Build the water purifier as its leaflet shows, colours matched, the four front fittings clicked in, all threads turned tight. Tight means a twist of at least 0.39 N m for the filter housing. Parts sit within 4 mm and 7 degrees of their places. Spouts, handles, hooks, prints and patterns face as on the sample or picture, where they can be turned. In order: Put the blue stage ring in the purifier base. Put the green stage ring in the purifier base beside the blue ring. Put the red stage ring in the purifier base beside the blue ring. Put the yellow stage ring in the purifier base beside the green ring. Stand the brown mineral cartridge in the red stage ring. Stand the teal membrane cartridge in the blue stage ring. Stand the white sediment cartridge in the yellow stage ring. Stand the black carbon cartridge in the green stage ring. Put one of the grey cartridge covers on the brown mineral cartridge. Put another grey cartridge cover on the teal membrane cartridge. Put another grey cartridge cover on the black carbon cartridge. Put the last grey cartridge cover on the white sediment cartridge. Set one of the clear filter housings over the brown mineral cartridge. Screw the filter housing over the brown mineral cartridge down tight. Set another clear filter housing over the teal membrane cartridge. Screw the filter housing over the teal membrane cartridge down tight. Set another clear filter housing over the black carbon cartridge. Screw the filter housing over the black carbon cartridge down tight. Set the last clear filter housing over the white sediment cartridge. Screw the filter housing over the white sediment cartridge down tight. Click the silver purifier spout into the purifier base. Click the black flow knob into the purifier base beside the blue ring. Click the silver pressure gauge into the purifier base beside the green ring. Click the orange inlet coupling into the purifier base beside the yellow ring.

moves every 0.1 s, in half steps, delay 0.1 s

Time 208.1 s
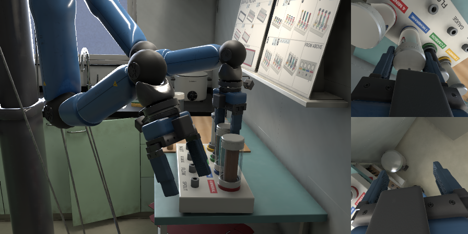C516 R507575385537588470437500422094e428557447 L538580470500600500458500591060e473529517

L500500500500598500510
L500500500500580500507
L500500500500558500500
L500498500500530500500
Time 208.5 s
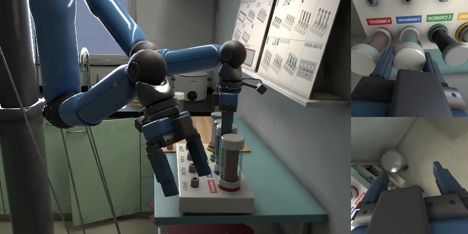C516 R507575385537588470437500422094e428557447 L538580470500600500528500596060e473529517

L500498500500510500500
hold
hold
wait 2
L500500500500478500500
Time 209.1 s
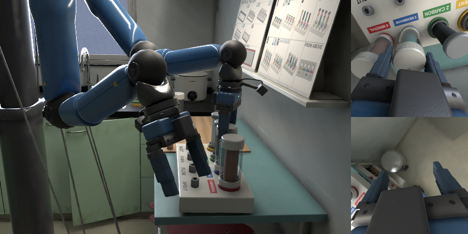C516 R507575385537588470437500422094e428557447 L538580470500600500541500591067e473529517

L500500500500452500500
L500500500500428500500
L500500500500408500500
L498500502500400500500
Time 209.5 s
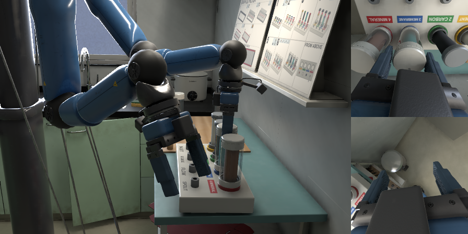C516 R507575385537588470437500422094e428557447 L538580470500600500509500600067e473529517

L498500502500398500500
L500498500500398500500
L500498500500398500500
L500500500500398500500
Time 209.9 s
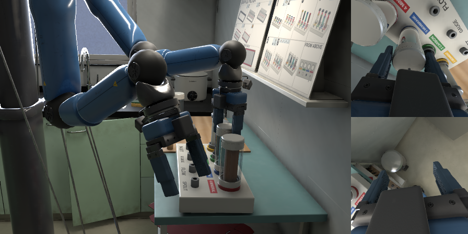C516 R507575385537588470437500422094e428557447 L538580470500600500436500577067e473529517

L500500500500398500500
L500498500500398500500
L500498500500400500500
L500500500500400500500
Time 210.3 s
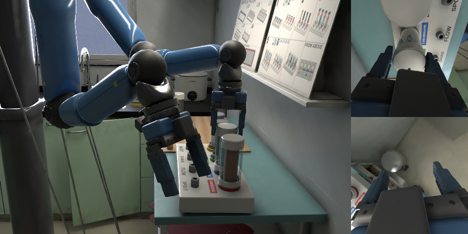C516 R507575385537588470437500422094e428557447 L538580470500600500400500510067e473529517

L498500500500398500500
L498500500500398500500
L500500500500398502500
L500500500500398500500
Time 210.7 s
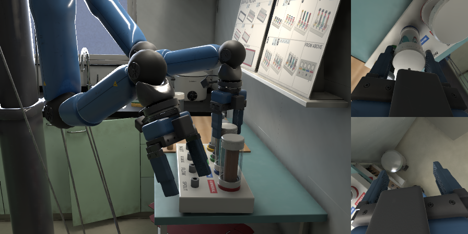C516 R507575385537588470437500422094e428557447 L538580470501600500422500437067e473529517

L500498500500398500500
L500500500500398500500
L500498500500398500500
L498500500500398500500
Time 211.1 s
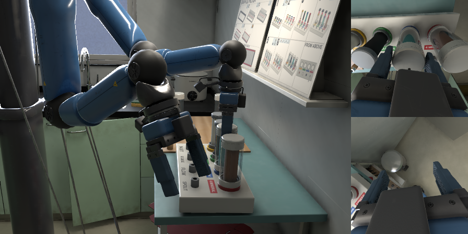C516 R507575385537588470437500422094e428557447 L538580470500600500489500401067e473529517

L500500500500398500500
L500500502500398500500
L500498500500398500500
L500500500500400500500
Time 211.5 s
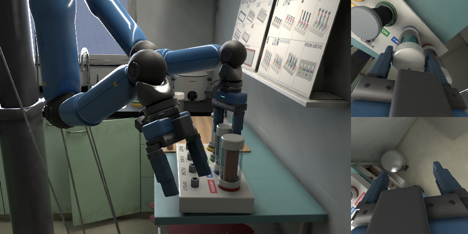C516 R507575385537588470437500422094e428557447 L538580470500600500563500422067e473528517

L500500500500400498500
L498500500500398498500
L498498500500398500500
L500498500500398500500
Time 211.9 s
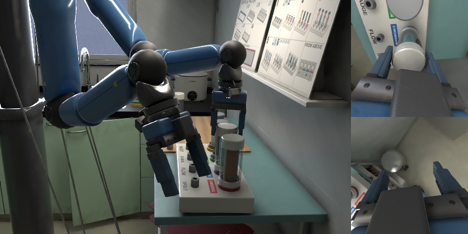C516 R507575385537588470437500422094e428557447 L538580470500600500599500488067e473529517

L500500500500402500483
L500500500500420500500
L500500502500442500500
L500500502500470500500
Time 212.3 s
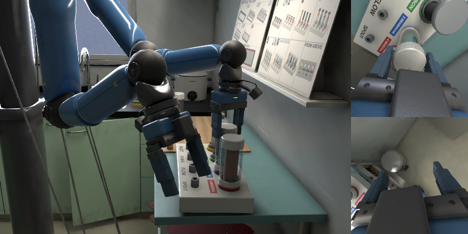C516 R507575385537588470437500422094e428557447 L538580470500600500583500556067e473528517

L500500500500490500500
hold
hold
hold
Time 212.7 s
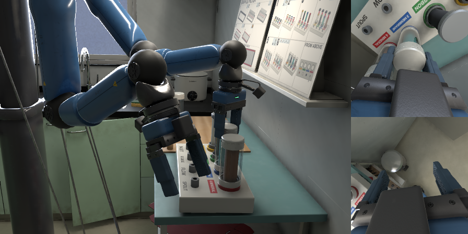C516 R507575385537588470437500422094e428557447 L538580470500600500574500567059e473528517

hold
L500500500500524500500
L500500500500550500500
L500500500500576500500
L500500502500598500500
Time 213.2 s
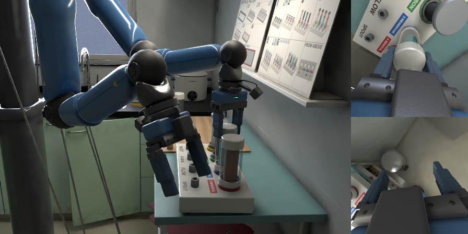C516 R507575385537588470437500422094e428557447 L538580470500600500589500546059e473528517

L500500502500606500500
L500500502500606500500
L500500500500608500500
L500500500500608500500
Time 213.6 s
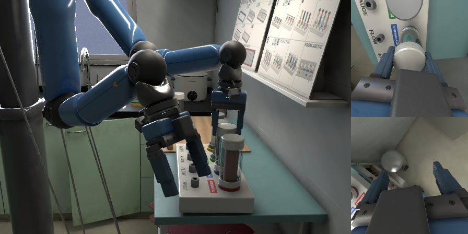C516 R507575385537588470437500422094e428557447 L538580470500600500595500467059e473529517

L500500500500608500500
L500500500500608500500
L500500500500608500500
L500500500500608500500
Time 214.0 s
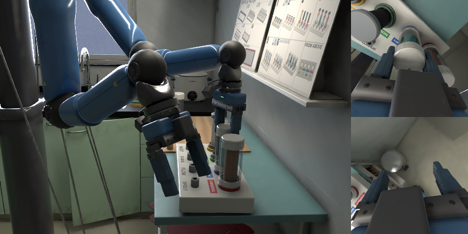C516 R507575385537588470437500422094e428557447 L537581470500600500540500408059e473529517

L502500500500608500500
L502500500500606500500
L502500500500606500500
L502500500500608500500
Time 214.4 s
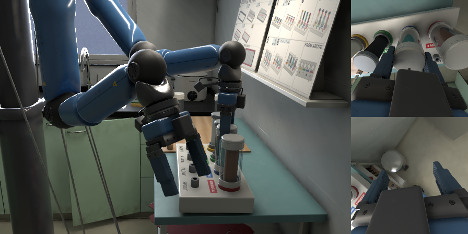C516 R507575385537588470437500422094e428557447 L537581470500600500460500408059e473529517

L500500500500608500500
L500500500500608500500
L500500500500608500500
L500500500500604500500
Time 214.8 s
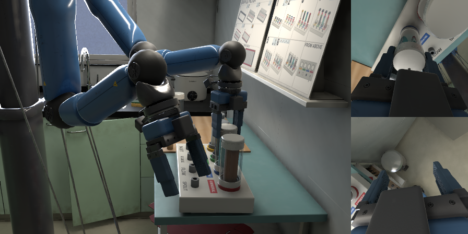C516 R507575385537588470437500422094e428557447 L538581470500600500405500467059e473529517

L500500500500586500500
L500500498500562500500
L500500498500542500500
L500500498500530500500
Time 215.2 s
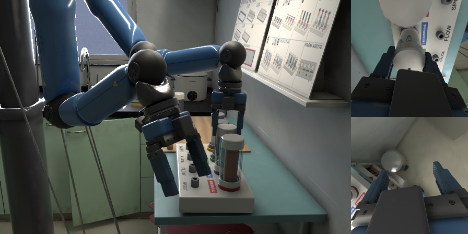C516 R507575385537588470437500422094e428557447 L538581470500600500403500525059e473529517

L500500500500524500500
L500500500500522500500
L500500500500524500500
L500500498500524500500
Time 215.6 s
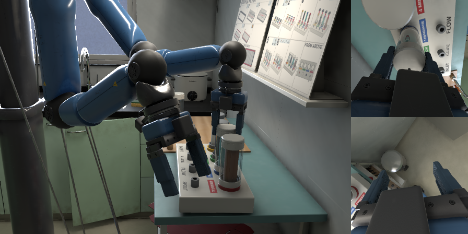C516 R507575385537588470437500422094e428557447 L538581470500600500410500543059e473529517

L500500498500524500500
L500500500500524500500
L500500500500524500500
L500500500500498500500
